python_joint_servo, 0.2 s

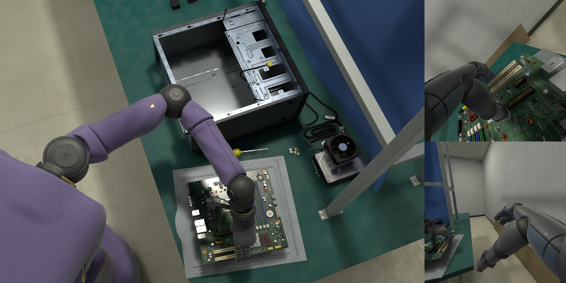R joints 50 43 -28 144 -137 64 -104, 470 -92 259, 21 76 -61, 92 6 39, 83, tips 17 -11 104, 26 92 107, 7 92 107. L joints 89 65 -85 99 98 -50 -26, 560 306 63, 0 1 -100, -60 80 1, 69, tips 17 -1 106, 26 -85 107, 7 -85 107. Torso joints 211. Camera 563 15 1400, -13 37 -92, 91 42 3
right.servo_j([0.881, 0.746, -0.486, 2.517, -2.396, 1.120, -1.819])
right.gripper.move(0.083)
right.move_thumb(0.017, -0.011, 0.104)
right.move_index(0.026, 0.092, 0.107)
right.move_middle(0.007, 0.092, 0.107)
left.servo_j([1.556, 1.142, -1.480, 1.727, 1.713, -0.867, -0.454])
left.gripper.move(0.069)
left.move_thumb(0.017, -0.001, 0.106)
left.move_index(0.026, -0.085, 0.107)
left.move_middle(0.007, -0.085, 0.107)
torso.move(0.211)

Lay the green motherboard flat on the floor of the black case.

right.servo_j([0.879, 0.747, -0.485, 2.518, -2.396, 1.120, -1.819])
left.servo_j([1.591, 1.164, -1.464, 1.752, 1.713, -0.922, -0.429])
left.gripper.move(0.054)
left.move_thumb(0.018, -0.042, 0.099)
left.move_index(0.026, -0.056, 0.104)
left.move_middle(0.007, -0.068, 0.107)
